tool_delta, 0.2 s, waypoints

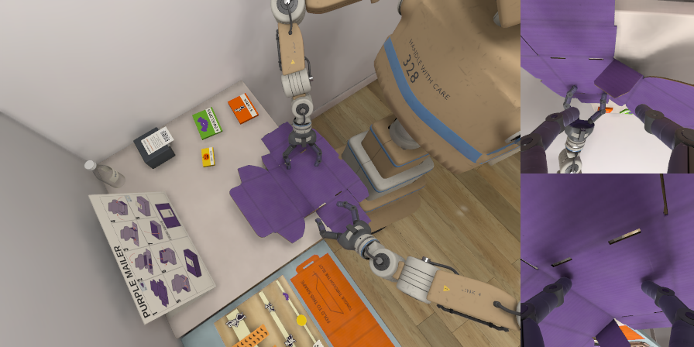R 83 951 370, 4 86 -51, 100 0 8, 82, tips 0 -50 146, 0 49 147. L 149 860 172, -43 62 66, -80 7 -59, 65, tips 0 41 146, 0 -41 146. Base. Camera 971, -7 94 34, 100 7 0

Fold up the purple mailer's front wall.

R499512484505497493506t500497500i500504499 L472472504499518503505t500502500i500497500 B500500500
